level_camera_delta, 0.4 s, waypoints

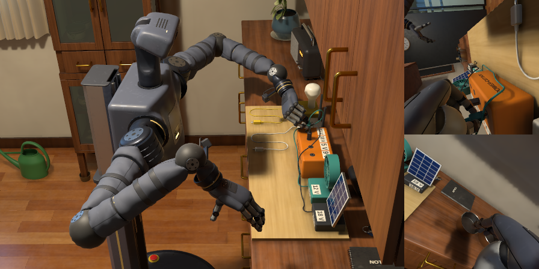R 44 1001 1084, 0 100 0, 99 0 -16, 96, tips 15 -12 123, 21 106 124, 4 106 125, -13 107 122, -28 104 102. L 320 1125 1689, 73 56 -38, 44 3 90, 0, tips 13 -36 124, 16 -58 126, 7 -45 63, -10 -42 56, -22 -42 51. Base. Camera 2130, -2 56 83, 100 4 0

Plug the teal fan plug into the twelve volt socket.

R502500501500500500500t500500500 L504516505500500501499t505474489i505528487m500500501r500501501l500500500 B500500499
